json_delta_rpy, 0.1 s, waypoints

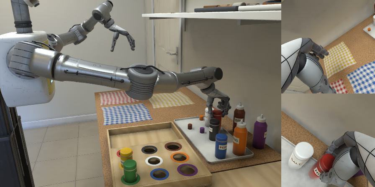R 862 -180 95, 1 0 -100, 100 0 1, 37, tips 14 24 134, 26 77 135, 6 76 135, -11 45 61. L 514 292 372, 0 0 -100, -100 0 0, 104, tips 9 10 133, 25 -112 135, 6 -113 135, -11 -113 131. Base. Camera 256 -1116 568, 23 92 -32, 97 -26 -4

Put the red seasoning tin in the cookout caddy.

{"right": {"position": {"x": -9.7, "y": 2.6, "z": 40.0}, "rotation": {"roll": 0.0, "pitch": 0.0, "yaw": 0.1}, "grip": 0.21, "thumb": {"thumb_x": 1.0, "thumb_y": 21.0, "thumb_z": -5.0}, "index": {"index_x": -1.4, "index_y": -10.1, "index_z": -2.0}, "middle": {"middle_x": 0.0, "middle_y": -9.0, "middle_z": -3.0}, "ring": {"ring_x": 0.0, "ring_y": 0.0, "ring_z": -0.1}}, "left": {"position": {"x": -0.1, "y": -0.5, "z": 0.2}, "rotation": {"roll": 0.1, "pitch": -0.1, "yaw": 0.0}}, "base": {"forward": 0.3, "left": 0.0, "turn_left": 0.0}}
